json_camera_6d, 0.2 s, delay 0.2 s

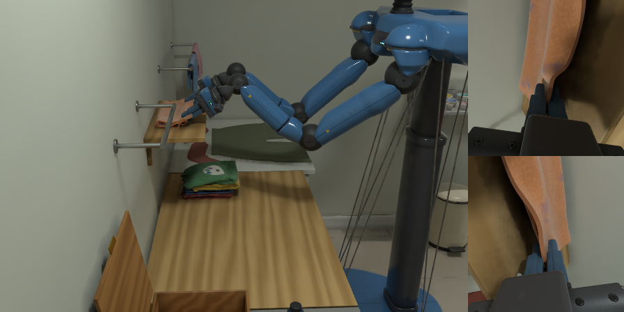R -180 -216 1906, -85 50 18, -53 -78 -33, 9. L -174 -143 1728, -85 50 19, 53 78 34, 8. Base. Camera 901, -1 -92 -38
{"right": {"position": [-0.180, -0.216, 1.906], "rotation": [0.031, 0.376, -0.926, -0.531, -0.779, -0.334], "gripper": 0.009}, "left": {"position": [-0.174, -0.143, 1.728], "rotation": [-0.024, -0.384, 0.923, 0.532, 0.777, 0.337], "gripper": 0.008}, "base": [0.000, 0.000, 0.000]}

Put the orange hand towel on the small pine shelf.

{"right": {"position": [-0.170, -0.211, 1.909], "rotation": [0.030, 0.375, -0.926, -0.534, -0.777, -0.332], "gripper": 0.004}, "left": {"position": [-0.164, -0.138, 1.731], "rotation": [-0.025, -0.385, 0.923, 0.538, 0.773, 0.337], "gripper": 0.005}, "base": [0.000, 0.000, 0.000]}
